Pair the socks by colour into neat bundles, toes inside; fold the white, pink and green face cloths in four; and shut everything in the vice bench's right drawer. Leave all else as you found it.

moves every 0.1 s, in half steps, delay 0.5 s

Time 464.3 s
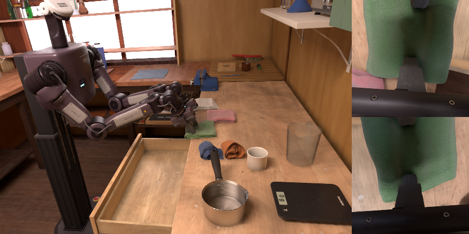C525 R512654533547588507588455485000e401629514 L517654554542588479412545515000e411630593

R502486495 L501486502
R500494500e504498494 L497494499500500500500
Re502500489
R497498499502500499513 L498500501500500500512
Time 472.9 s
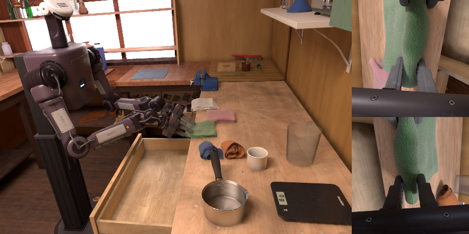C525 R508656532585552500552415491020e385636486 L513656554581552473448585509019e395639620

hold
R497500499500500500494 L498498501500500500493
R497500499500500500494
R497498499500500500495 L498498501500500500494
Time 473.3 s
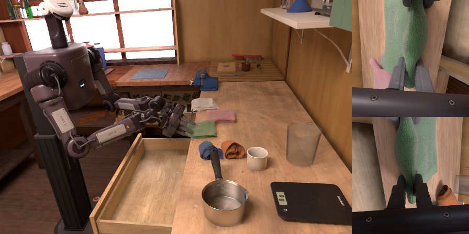C525 R508656532585552500552415491013e385636486 L513656554581552473448585509013e395639620

R497498499500500500495 L498498501500500500494
R498500501500500500495 L498498501500500500494
hold
hold
hold
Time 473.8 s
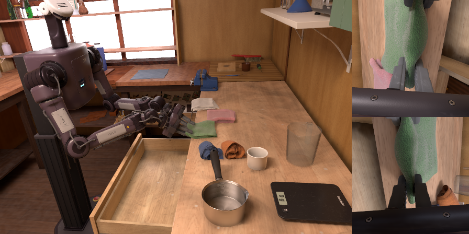C525 R508656532585552500552415491011e385636486 L513656554581552473448585509012e395639620

hold
R497498499
hold
hold
R498492501 L498494501
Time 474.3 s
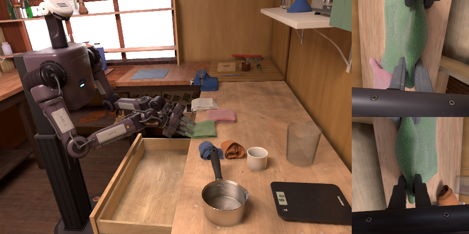C525 R508656532585552500552415491011e385636486 L513656554581552473448585509012e395639620

R497484499 L498486501
R497472499501500502500 L496472501501500502500
R496462499501500504500 L494462502499500504500
R494456500502500506500 L492458503500500506500e505498485
R492458501500500506500 L491458503500500506500
R490458502500500506500 L490458502500500506500
R488458502500500506500 L490460502503500508500
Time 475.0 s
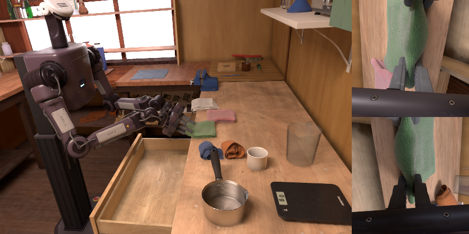C525 R508654532585553500553415491011e385636486 L513654554580553473448585509012e395639620

R487460500501500508500 L488460502503500508500
R485462501502500510500 L484460504502500510500
R482462502502502510500 L480462503502500510500
R477462502502502510500 L477462502502500510500
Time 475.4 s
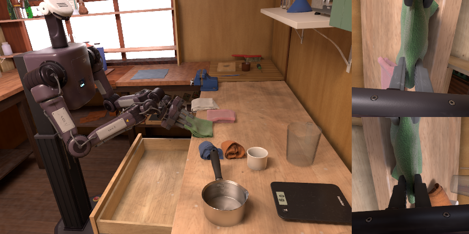C525 R507645532582557501556418491011e387635486 L511645554578556472444582509012e396639618

R471466502502500510500 L474466503502500512500
R467470503502500510500 L470470505502500512500
R465476504502500510500 L463474505502500512500
R462478505502500510500 L460480506502500510500
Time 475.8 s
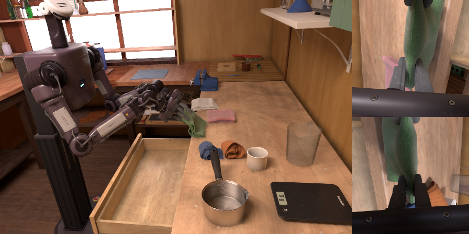C525 R504635533578563501562423490011e390634488 L508636555574562473438578510012e399638616

R459484504502500510500 L460484506502500510500
R459488504502500510500 L460488506502500510500
R467492503501500508500 L468492505503500508500
R480496503 L480496503
